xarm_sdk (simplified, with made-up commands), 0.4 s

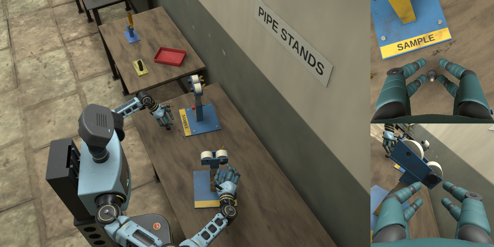R 550 -34 1046, 19 97 -13, 72 -5 69, 39, tips 18 -28 131, 19 27 131, -19 27 131, -19 -27 131. L 323 481 827, 48 -12 -87, -24 -97 0, 22, tips 19 19 131, 19 -19 131, -19 -19 131, -19 19 131. Base. Camera 375 -831 2375, 2 64 -77, 99 -13 -8
right.set_servo_cartesian([549.9, -34.3, 1046.0, 100.3, -45.4, 161.6])
right.set_gripper_position(296)
right.move_thumb(18.4, -27.8, 131.2)
right.move_index(18.6, 27.4, 131.5)
right.move_middle(-18.6, 27.1, 131.1)
right.move_ring(-18.6, -27.3, 131.1)
left.set_servo_cartesian([323.2, 480.9, 826.8, 179.8, -29.9, -13.9])
left.set_gripper_position(170)
left.move_thumb(18.9, 19.2, 130.6)
left.move_index(18.6, -19.3, 131.0)
left.move_middle(-18.6, -19.4, 130.8)
left.move_ring(-18.6, 19.2, 130.9)
base.move(0.0, 0.0, 0.0)

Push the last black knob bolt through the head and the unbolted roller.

right.set_servo_cartesian([550.0, -34.3, 1045.9, 100.3, -45.4, 161.6])
right.set_gripper_position(294)
right.move_thumb(18.4, -28.0, 131.1)
right.move_index(18.6, 27.9, 131.4)
right.move_middle(-18.6, 26.8, 131.2)
right.move_ring(-18.6, -27.2, 131.2)
left.set_servo_cartesian([323.5, 480.7, 826.7, 179.8, -30.0, -13.8])
left.set_gripper_position(98)
left.move_thumb(18.9, 15.2, 130.6)
left.move_index(18.6, -14.3, 131.0)
left.move_middle(-18.6, -15.4, 130.8)
left.move_ring(-18.6, 15.2, 130.9)
base.move(0.0, -0.1, 0.0)
